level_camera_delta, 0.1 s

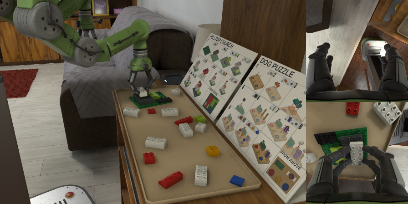R -51 457 1161, 1 100 -1, -94 1 -34, 25, tips 18 -21 146, 18 20 145, -18 20 146, -18 -21 146. L -332 334 1443, 0 100 0, 56 0 -83, 126, tips 18 74 147, 18 -74 147, -18 -74 147, -18 74 147. Base. Camera 523, 0 41 91, 100 0 0

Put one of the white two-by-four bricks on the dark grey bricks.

R488504515501490501485t500523490i500467484m500467483r500534483 L500500500500500500500 B500500500
